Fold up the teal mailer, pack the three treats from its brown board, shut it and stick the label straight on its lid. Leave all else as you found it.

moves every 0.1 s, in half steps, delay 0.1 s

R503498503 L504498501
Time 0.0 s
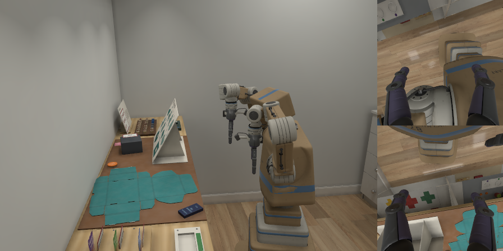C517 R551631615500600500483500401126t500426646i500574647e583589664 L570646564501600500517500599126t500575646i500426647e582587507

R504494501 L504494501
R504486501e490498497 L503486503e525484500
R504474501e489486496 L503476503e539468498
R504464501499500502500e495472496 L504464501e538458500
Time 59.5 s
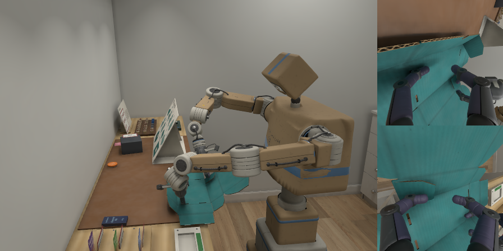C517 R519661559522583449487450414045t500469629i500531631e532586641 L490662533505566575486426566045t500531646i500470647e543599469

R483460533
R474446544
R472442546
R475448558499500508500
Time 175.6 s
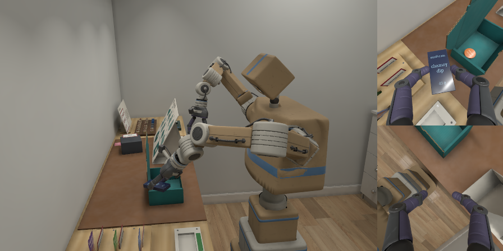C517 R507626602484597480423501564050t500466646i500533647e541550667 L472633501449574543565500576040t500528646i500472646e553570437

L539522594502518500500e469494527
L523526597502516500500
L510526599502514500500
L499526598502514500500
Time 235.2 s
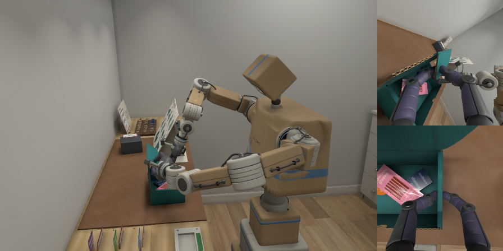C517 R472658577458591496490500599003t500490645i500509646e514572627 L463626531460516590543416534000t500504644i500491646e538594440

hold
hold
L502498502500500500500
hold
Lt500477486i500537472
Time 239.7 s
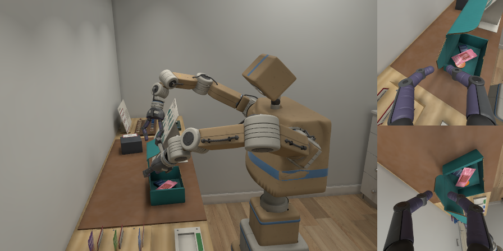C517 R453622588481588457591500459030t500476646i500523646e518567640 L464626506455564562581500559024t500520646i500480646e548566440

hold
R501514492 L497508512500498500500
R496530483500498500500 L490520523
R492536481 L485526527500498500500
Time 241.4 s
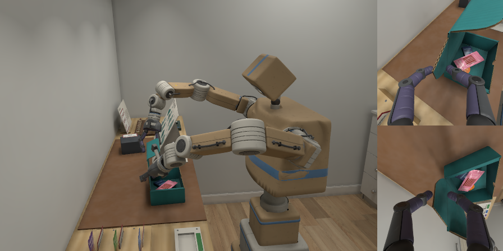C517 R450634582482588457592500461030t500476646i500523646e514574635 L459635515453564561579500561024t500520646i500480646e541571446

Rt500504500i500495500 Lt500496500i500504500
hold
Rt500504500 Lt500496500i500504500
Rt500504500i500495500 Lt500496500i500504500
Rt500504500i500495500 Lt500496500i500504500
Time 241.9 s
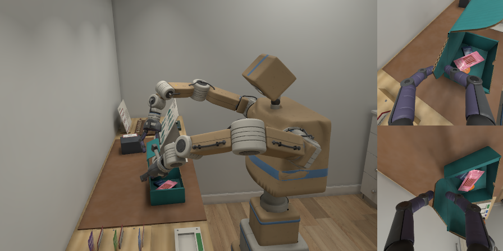C517 R450634582482588457592500461021t500481646i500518646e514574635 L459635515453564561579500561015t500516646i500484646e541571446

Rt500504500i500495500 Lt500496500i500504500
Rt500504500i500495500 Lt500496500i500504500
Rt500504500i500495500 Lt500496500i500504500
Rt500504500i500495500 Lt500496500i500504500
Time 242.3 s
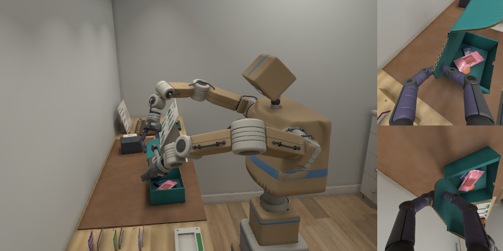C517 R450634582482588457592500461009t500487646i500512647e514574635 L459635515453564561579500561005t500510646i500489646e541571446

Rt500504500i500495500 Lt500496500i500504500
Rt500504500i500495500 Lt500496498i500507497
Rt500504498i500493497 Lt500486492i500522488
Rt500514493i500478488 Lt500477486i500535477
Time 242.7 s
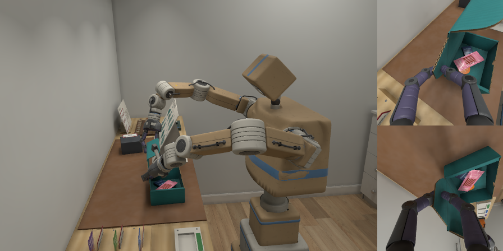C517 R450634582482588457592500461003t500489646i500508647e514574635 L459635515454564561580500561000t500508645i500491646e541571446

Rt500523486i500466476 Lt500475484i500536475
Rt500525484i500464473 Lt500475485i500536475
Rt500525485i500464474
Rt500524486 Lt500476485
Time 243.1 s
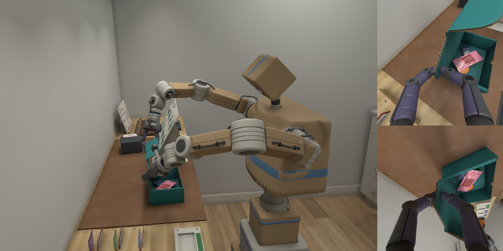C517 R450634582482588456592500462000t500492644i500506645e514574635 L459635515454564561580500561000t500506644i500493645e541571446

hold
hold
R508498503500516500500 L506496501500484500500
R514498503500532500500 L510496503500470500500
R518496504500538502500 L514496505500466500500
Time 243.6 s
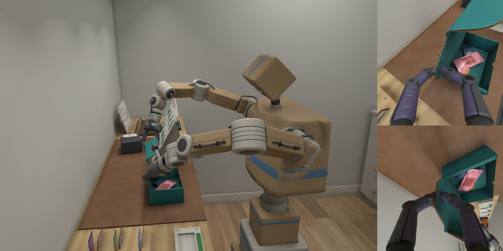C517 R450635581479588458589500455000t500492644i500506645e514574637 L460635515449564557575500566000t500506644i500492645e541570446

R518496504498540502500 L514496505500466500500
R516498502496538504500 L514496505500464500500e495492512
R518500502491536509500 L517496508500464500500
R522500500487532515500 L521498512500466500500
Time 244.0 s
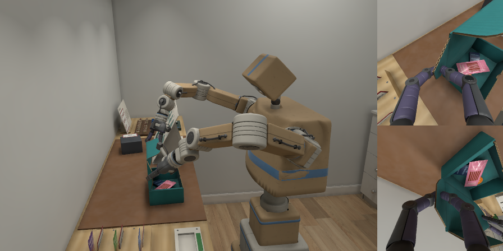C517 R453634581466587463574500433000t500492644i500507646e515576644 L462635516436564543556500583000t500506644i500492646e542567447

R524500496482528520500 L522498520498466500500
R527500493482526522500 L523498528498466500500
R527500487482526522500 L521498534500468500500
R526502478482526524500 L516498538502468500500
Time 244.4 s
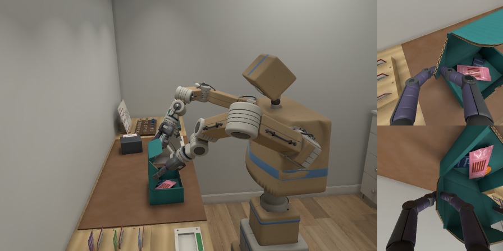C517 R458635580444574463556501417000t500492644i500506645e517582656 L466635520427564523531500595000t500506644i500492645e538561460

R523502470484526523500 L512500539502470502500
R522502464491526515500 L512502537502478504500
R522504460495524510500 L515506534501484506500
R527510470495514510500 L522514522501492508500
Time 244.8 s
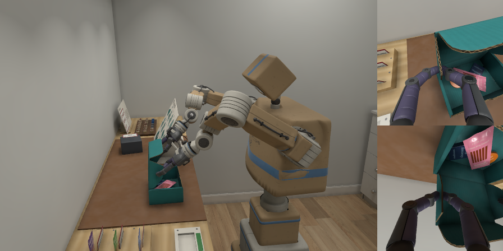C517 R461636575430564469541500409000t500493644i500506645e515583651 L468636526423562511514500599000t500506644i500493644e535558474

R534518483495502512500 L531520517501500512500
R537524495494496518500t500522488i500463473 L533526513502504516500
R536528499492494521500 L531530513504506520500
R532534497490492523500e501554526 L529532509504506520500
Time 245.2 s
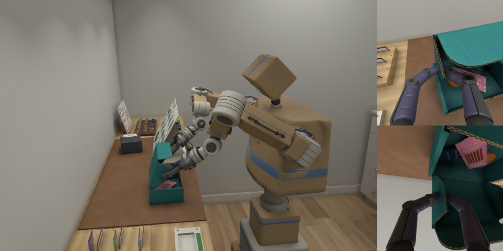C517 R467640573421552467538500408000t500493643i500506646e513588647 L473640528415551511513500599000t500507645i500493645e532561486

R530534499490492521500 L527532507504508520500
R522524500495494512500 L517522508503506512500
hold
R509502493502498500500 L506502505500502500500t500475484i500534477
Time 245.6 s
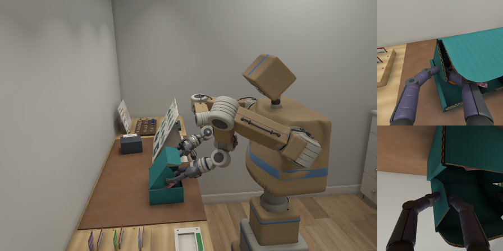C517 R470644574417542463540499409000t500494643i500507647e514596653 L476644528410542514515500599000t500507645i500493645e529567493

L506500505
Rt500520489i500463471
R509502495t500516492i500470480
R508502501t500505498i500489495
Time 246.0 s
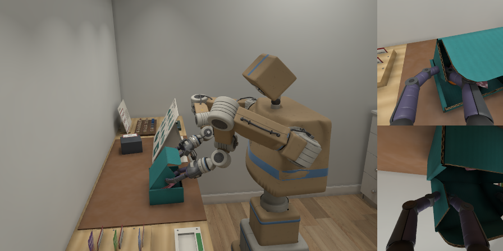C517 R470644574416541463540500408000t500494643i500506647e514596653 L476644528410542514515500599000t500507645i500493645e529567494

R511504507502496496500t500499500i500501500
R525506510505492492500t500497500i500503500
R539508510507486491500t500496500i500505500
R543508510507484491500t500490501i500511499
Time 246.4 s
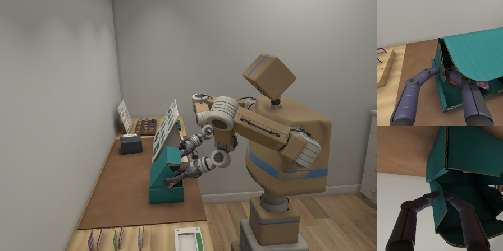C517 R475646576420545460545500411004t500489644i500510647e517596658 L476644529410542514516500599000t500506645i500493644e529567494

R543506514507484489500t500489501i500509499
R527500531509474487500t500489501i500506500
R508492547511462487500t500497501
R498484558509456489500t500503501
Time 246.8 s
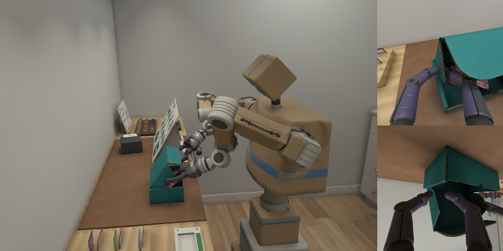C517 R480647583434555450561501421025t500477646i500518647e527598674 L476644529410542515516500599000t500506645i500493644e529567494

R499482556509456489500
R499488532505472492500t500503500
hold
hold
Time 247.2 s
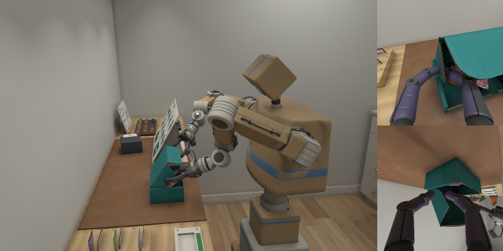C517 R480645590448560439576500435021t500481646i500518647e537597684 L476644529410542515516500599000t500506645i500494644e529567494

Lt500475484i500533479
hold
hold
R502496498
R502494496
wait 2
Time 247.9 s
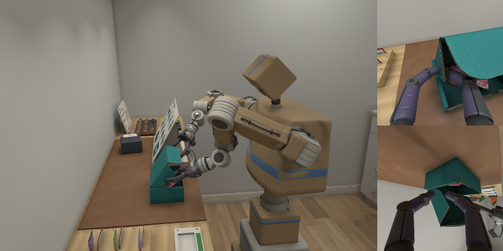C517 R480645590448560439576500435021t500481646i500518647e537597684 L476644529410542515516500599000t500506645i500494644e529567494

hold
R502460504498496496500t500488500i500512500
R501420506499492490500
R497404492497488486500e491444485
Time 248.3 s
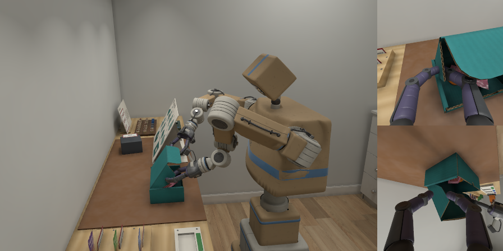C517 R480639591451561438577497437033t500475646i500524647e538595684 L476644529410542515516500599000t500506645i500494644e529567494

R487404471498486484500
R475418445498484480500
R469438425496482478500
R468476419496482480500
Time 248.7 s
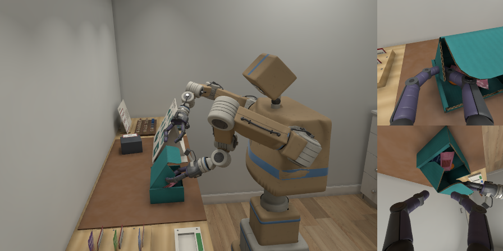C517 R475620580470566431583483447045t500469646i500530647e529582673 L476644529410542515516500599000t500506645i500494644e529567494

R469508423498484482500
R481528446497490488500
R497530470499496494500
R515526487 Lt500474483i500532480
